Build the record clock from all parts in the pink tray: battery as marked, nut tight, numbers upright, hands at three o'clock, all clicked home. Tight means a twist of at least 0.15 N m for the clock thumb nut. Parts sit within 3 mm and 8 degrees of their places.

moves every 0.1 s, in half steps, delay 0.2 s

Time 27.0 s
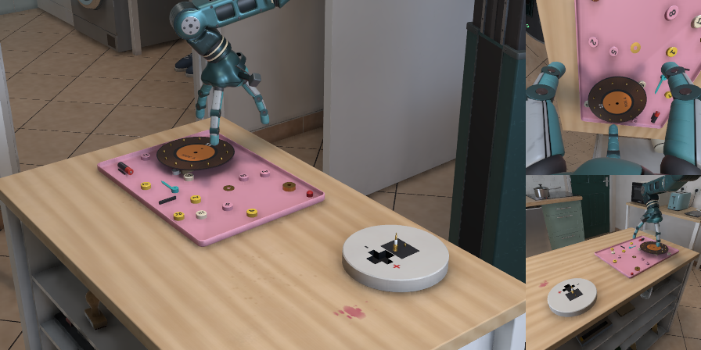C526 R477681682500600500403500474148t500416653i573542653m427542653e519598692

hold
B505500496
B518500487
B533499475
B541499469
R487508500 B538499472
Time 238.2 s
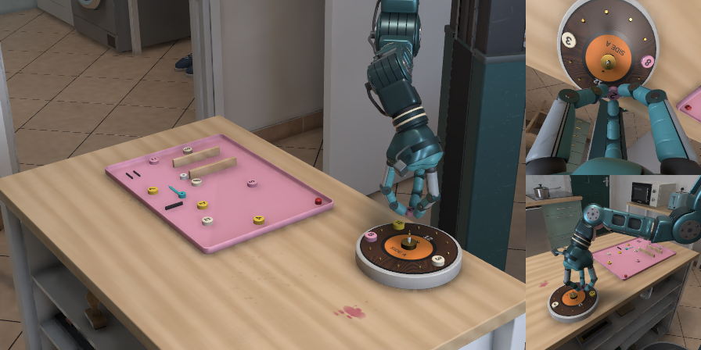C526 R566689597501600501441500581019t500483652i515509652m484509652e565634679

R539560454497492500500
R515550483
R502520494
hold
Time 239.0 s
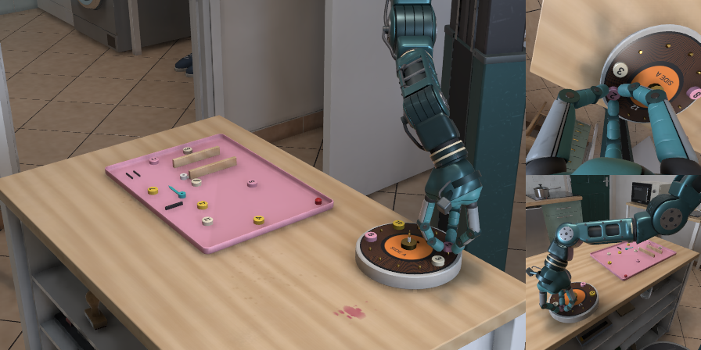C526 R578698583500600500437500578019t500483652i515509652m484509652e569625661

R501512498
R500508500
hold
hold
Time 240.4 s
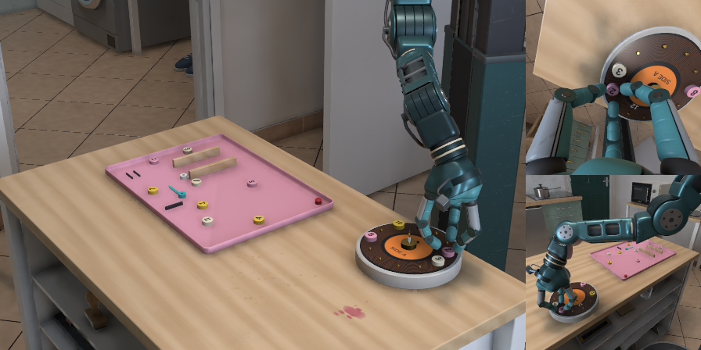C526 R577695583500600500440500580029t500478652i519511652m480512652e569626662

R372494552501542498500
R370500551500542500500
R369502550502544501500
R370500548502542501500
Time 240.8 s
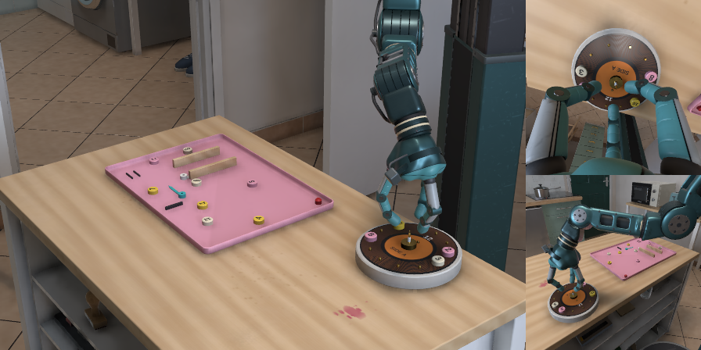C526 R559689590501600499460501592041t500471652i525514652m475514652e564631672

R372500550502542501500
R370500551502542501500
R370502551502544501500
R370500551500544503500
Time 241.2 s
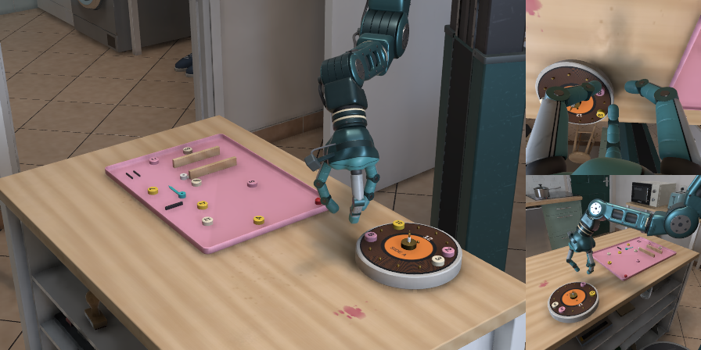C526 R529689602501600500493500600042t500471652i525514652m475514652e556633679

R370500551500542503500
R372500550500542500500
R372500550500542500500
R372502550502542501500
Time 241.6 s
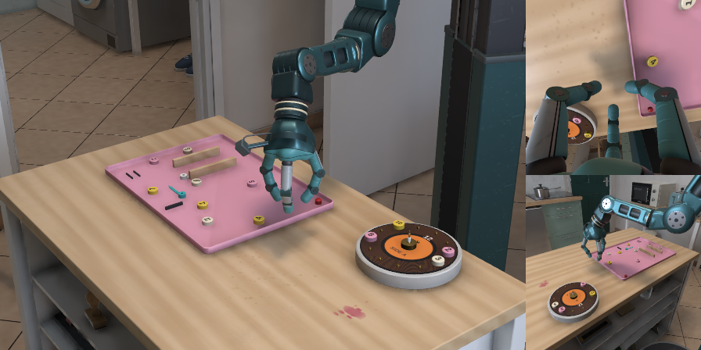C526 R506689611500600500520500598042t500471652i525514652m475514652e550632681

R372510550500542503500
R382524545500542503500
R419554532502534501500
R458574516502522501500
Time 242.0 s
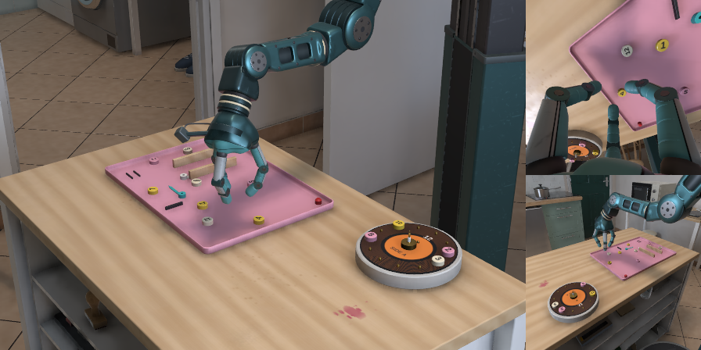C526 R476690623501600499551500586042t500471652i525514652m475514652e534625679

R489558505500510503500
R498524499
hold
R502500501500500500500
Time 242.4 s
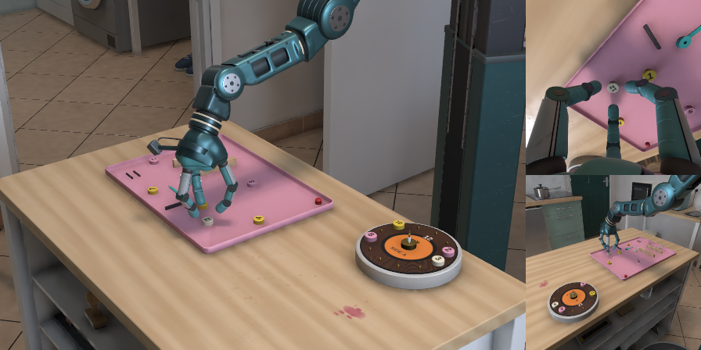C526 R467702626500600500563500578042t500471652i525514652m475514652e528621676

R502500501
Rt500502500i499499500m502499500
R504510501t500504500i497498500m504498500
R509520502
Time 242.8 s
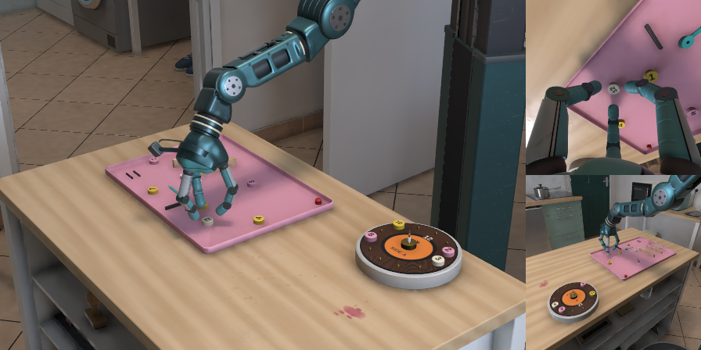C526 R468702626500600500563500578042t500471652i525514652m475514652e528621676

R507524500t500504500i497498500m504498500
R503520500t500504500i497498500m504498500
R498518499i497498500m504498500
R498516499t500504500i497498500m504498500
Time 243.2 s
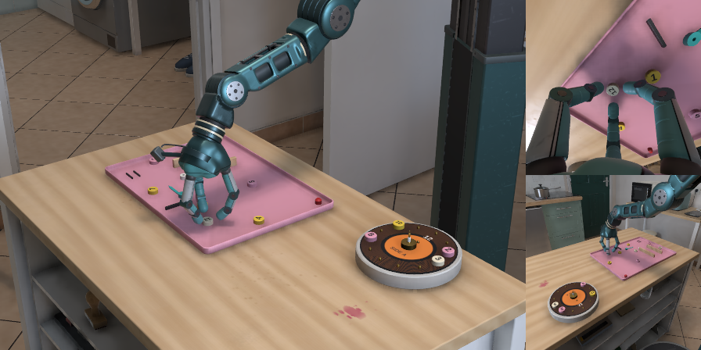C526 R469705626500600500563500578033t500476652i522512652m479512652e528620675

R500512500t500504500i497498500m504498500
R503514502i497498501
Rt500504501i497498501m503498501
Rt500504501i497498501m503498501
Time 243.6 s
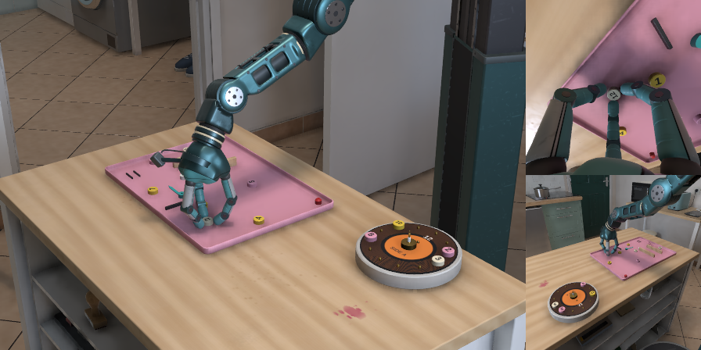C526 R468707626500600500563500578024t500480652i518511652m483510652e526618674

R503516502t500504500i496498500m504498500
Rt500502499i498499499m502499499
Rt500502498i496498498m503498498
hold
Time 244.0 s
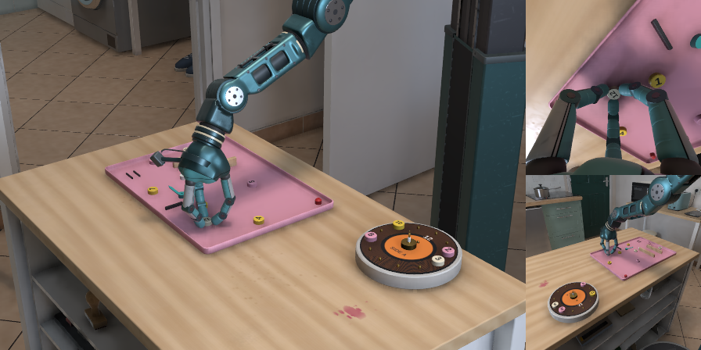C526 R468707626499600499563501578019t500483653i516509653m485508653e525617674

hold
Ri497498499
R505512504
R505504504
R505490504501498498500
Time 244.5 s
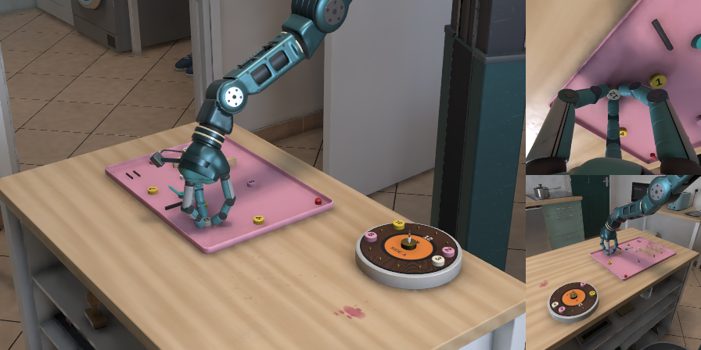C526 R468707626499600499563501578018t500483652i516509652m486508652e525617673

R509462502501492498500
R518432499500484500500
R560434489500466500500
R605456478500448500500
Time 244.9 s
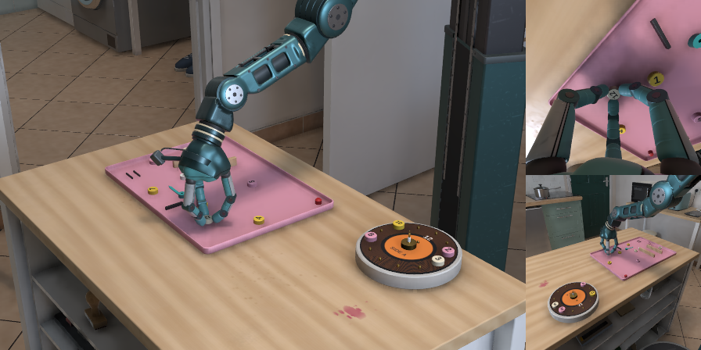C526 R469704626500600500561500579019t500483652i516509652m485508652e528621676

R632480468500438500500
R639494466500436500500
R642500465501434498500
R642502468500434497500
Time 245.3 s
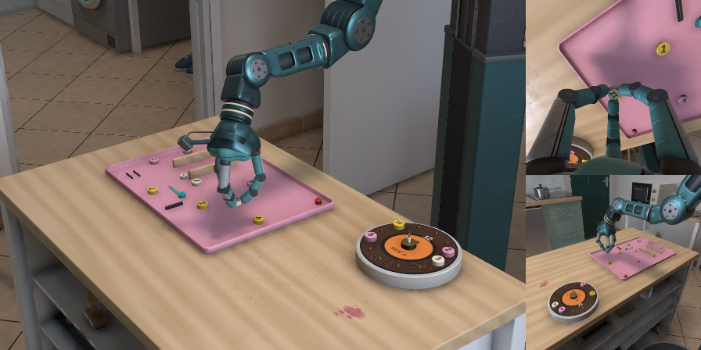C526 R490694621499600500529501596019t500483652i516509652m486508652e545631683

R641500467500436497500
R643500468500436497500
R642500465501436498500
R642502465501436498500
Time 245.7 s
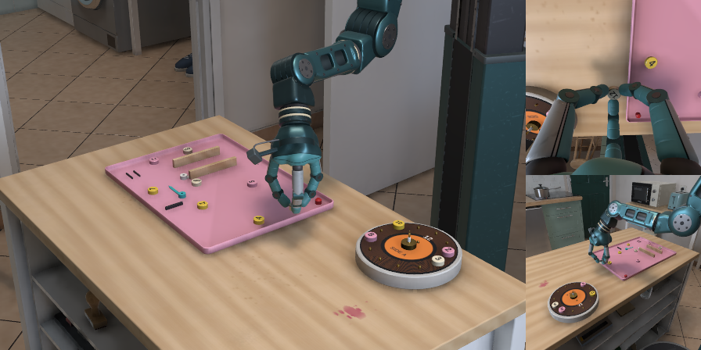C526 R518694615499600500484500599019t500483652i516509652m486508652e556635685

R642502465500436497500
R641500467500436497500
R641500467498438499500
R635502468498440499500
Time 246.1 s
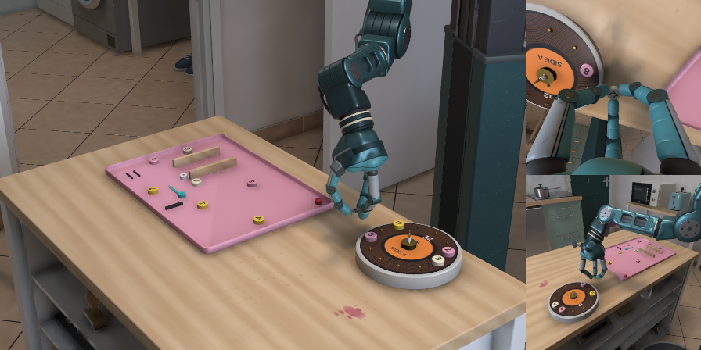C526 R547694608500600500442500582019t500483652i516509652m486508652e562635683

R613516474500450497500
R584526480501462498500
R544522490501480498500
R515510496
